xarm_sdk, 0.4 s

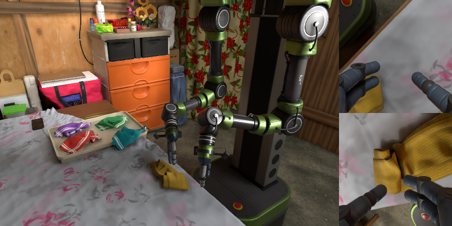R 444 -27 557, 21 43 -88, -39 -78 -48, 23, tips 0 -21 145, 12 19 147, -12 19 147. L 430 169 592, 0 0 -100, 74 67 0, 45, tips 0 32 146, 12 -30 146, -12 -30 147. Base. Camera 919 709 1192, -48 -77 -41, -85 53 0
right.set_servo_cartesian([443.6, -26.5, 557.2, -151.1, 0.0, -26.3])
right.set_gripper_position(153)
right.move_thumb(0.0, -20.7, 145.2)
right.move_index(11.5, 18.9, 146.7)
right.move_middle(-11.5, 19.2, 146.6)
left.set_servo_cartesian([430.2, 169.5, 592.2, -179.9, 0.0, 132.3])
left.set_gripper_position(300)
left.move_thumb(0.0, 31.7, 145.6)
left.move_index(11.5, -29.8, 146.3)
left.move_middle(-11.5, -30.2, 146.5)
base.move(0.0, 0.0, 0.0)

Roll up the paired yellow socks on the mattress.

right.set_servo_cartesian([449.7, 1.2, 556.7, -164.9, 0.2, -29.1])
right.set_gripper_position(203)
right.move_thumb(0.0, -24.4, 145.2)
right.move_index(11.5, 22.9, 146.7)
right.move_middle(-11.5, 22.6, 146.6)
left.set_servo_cartesian([429.9, 169.4, 592.2, -179.9, 0.0, 132.3])
left.set_gripper_position(304)
left.move_thumb(0.0, 31.8, 145.5)
left.move_index(11.5, -29.9, 146.2)
left.move_middle(-11.5, -31.1, 145.9)
base.move(0.0, -0.1, 0.0)
